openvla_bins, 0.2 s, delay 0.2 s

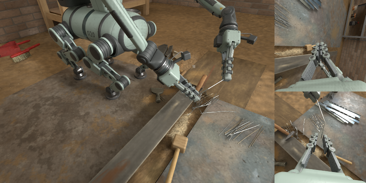R 215 11 605, 75 56 35, -18 68 -71, 19. L 325 -56 579, -14 97 -19, -7 -20 -98, 1. Camera 644, -2 -78 -62

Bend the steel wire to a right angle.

132 126 126 116 158 148 42 128 128 128 128 128 128 0
